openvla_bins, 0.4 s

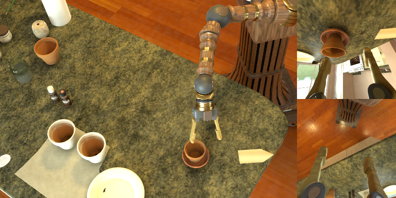R 224 -489 1756, 11 55 83, 17 81 -56, 100. L 217 145 1550, 7 95 31, 99 -11 9, 90. Camera 2404, -11 -55 -83

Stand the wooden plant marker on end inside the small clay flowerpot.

128 128 128 128 128 128 255 156 134 126 146 81 97 213
